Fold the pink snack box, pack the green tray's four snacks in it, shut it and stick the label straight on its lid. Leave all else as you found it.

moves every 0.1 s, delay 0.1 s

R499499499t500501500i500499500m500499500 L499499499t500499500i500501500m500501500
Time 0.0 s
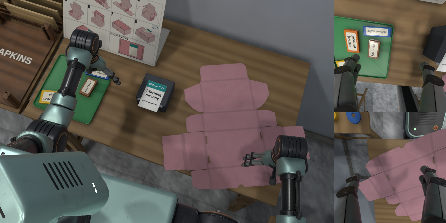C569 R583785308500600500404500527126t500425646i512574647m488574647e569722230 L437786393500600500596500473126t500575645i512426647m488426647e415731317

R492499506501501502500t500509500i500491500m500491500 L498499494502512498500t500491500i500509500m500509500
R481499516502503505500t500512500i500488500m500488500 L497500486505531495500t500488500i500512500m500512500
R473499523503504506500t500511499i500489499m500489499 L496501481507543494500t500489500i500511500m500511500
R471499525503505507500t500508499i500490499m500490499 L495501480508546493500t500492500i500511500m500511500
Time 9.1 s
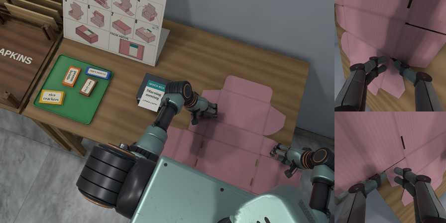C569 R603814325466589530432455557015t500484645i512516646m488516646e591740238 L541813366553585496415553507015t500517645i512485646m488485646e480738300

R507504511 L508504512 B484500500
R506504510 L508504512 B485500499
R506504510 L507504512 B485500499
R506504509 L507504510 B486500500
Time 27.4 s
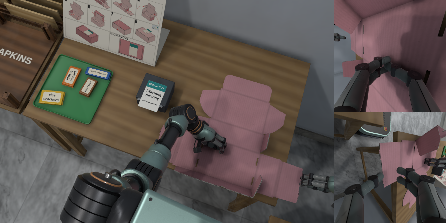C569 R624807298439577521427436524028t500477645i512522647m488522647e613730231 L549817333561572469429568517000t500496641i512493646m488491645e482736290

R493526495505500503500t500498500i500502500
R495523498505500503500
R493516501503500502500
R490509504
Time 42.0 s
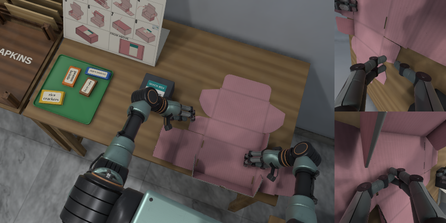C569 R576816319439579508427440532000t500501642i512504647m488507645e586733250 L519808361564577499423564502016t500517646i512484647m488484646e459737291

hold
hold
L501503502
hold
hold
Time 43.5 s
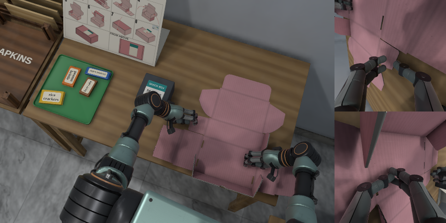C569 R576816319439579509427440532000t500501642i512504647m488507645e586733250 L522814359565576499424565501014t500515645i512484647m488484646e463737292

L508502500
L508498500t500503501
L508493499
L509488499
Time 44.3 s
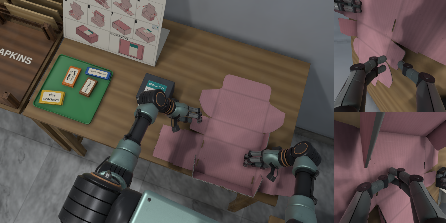C569 R576816319439579508427440532000t500500642i512504646m488506644e586733250 L527803358563577500423563502023t500524647i512484647m488484646e463738288

L527490493t500488497
L530500493t500491498
R497517499496500499500 L530506495t500498501
L527509496t500505504
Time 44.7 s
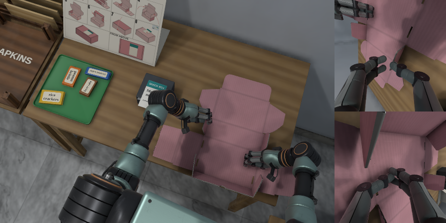C569 R576816319439579509427440532000t500500642i512504646m488506645e586733250 L536799355564576499424564502005t500506641i512484647m488484646e467739285

L523511496t500510505
L521513496t500514506
L519515497t500517507
L518517497t500515505
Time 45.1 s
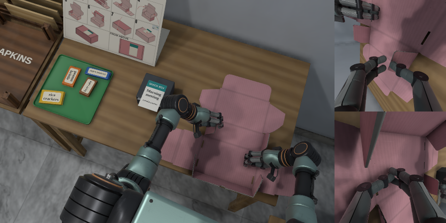C569 R576816319439579508427440532000t500500642i512504646m488506645e586733250 L546803352565576499424565501013t500514645i512484647m488484646e476739284

L518516498t500509502
L514518498t500506501
L511517499t500503501
L499501503t500501500
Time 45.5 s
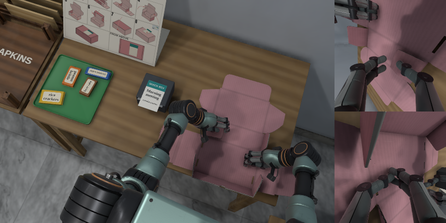C569 R576816319439579508427440532000t500500642i512504646m488506645e586733250 L551809350565576499424565501021t500522647i512484647m488484646e480738284

L487484507t500499500
L477480511t500499500
L472484513t500498499
L468491513t500497499
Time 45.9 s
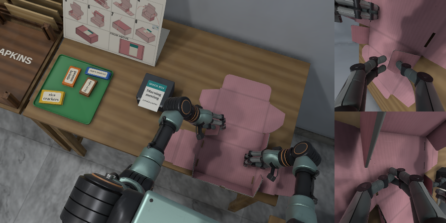C569 R576816319439579508427440532000t500500642i512504646m488506645e586733250 L543802352565576499424565501020t500521647i512484647m488484646e474739284

L466497513499502500500t500497499
L455499510499510500500t500497499
L445499505500517500500
L441501496500515500500
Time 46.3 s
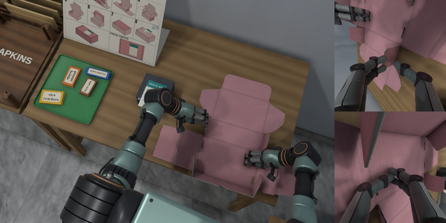C569 R576816319439579508427440532000t500500642i512504646m488506645e586733250 L525800355564576491424565511016t500518645i512484647m488484646e461737289

L441504486499511500500
L442506480499508500500
L445507481500506500500
L452516484500505500500
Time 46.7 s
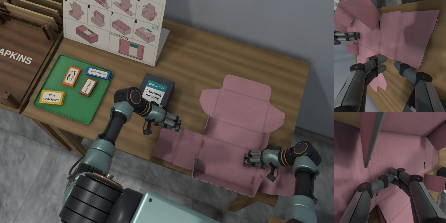C569 R576816319439579508427440532000t500500642i512504646m488506645e586733250 L499802347562576483426564521016t500517645i512484647m488484646e441734286

L462524488499505500500
L478519494
hold
hold
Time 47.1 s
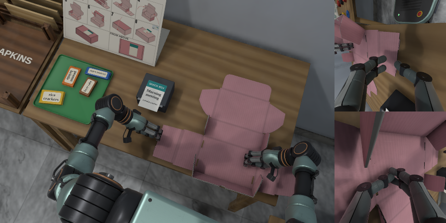C569 R576816319439579508426440532000t500500642i512504646m488506645e586733250 L488808343562576480428565524016t500517645i512484647m488484646e436732285

hold
hold
hold
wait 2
L505510502
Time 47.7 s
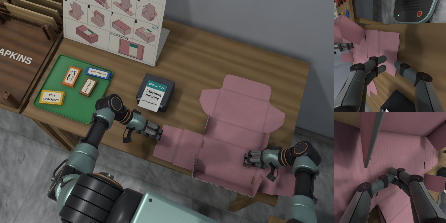C569 R576816319439579508427440532000t500500642i512504646m488506645e586733250 L488808343561576480428565524016t500517645i512484647m488484646e436732285

L509519501
L508518501500500501500
L506512502
L505506502
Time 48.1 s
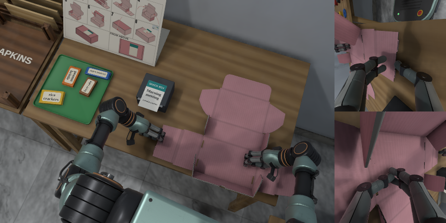C569 R576816319439579508427440532000t500500642i512504646m488506645e586733250 L491813343561577480427564524016t500517645i512484647m488484646e440734286

L507503501
L508503500t500503501
L507502500
L507497501
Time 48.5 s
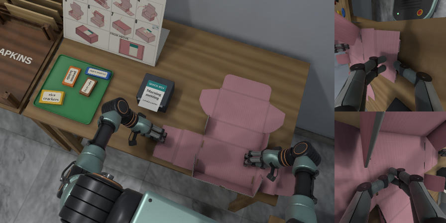C569 R576816319439579508426440532000t500500642i512504646m488506645e586733250 L492813342561577480427564524015t500516645i512484647m488484646e441734285

L507492501t500502502
L507486500
L508483500
L511482499t500495499
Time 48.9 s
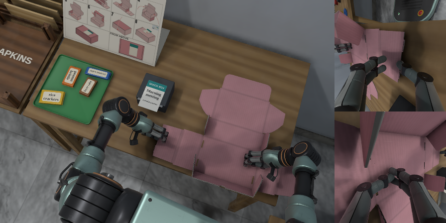C569 R576816319439579508426440532000t500500642i512504646m488506645e586733250 L494809342560577480427563524022t500523647i512484647m488484646e440734284

L514483499t500493498
L517483498t500490497
L519484497t500489497
L518487497t500488497
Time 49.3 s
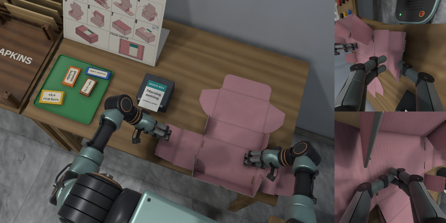C569 R576816319440579508426441532000t500500642i512504646m488506645e586733250 L497800341559578481426563524021t500522646i512484647m488484646e437734281

L513491499t500490497i500499499m500499500
L498497504
L482503509t500502500i500497500m500497500
L475514511t500506501
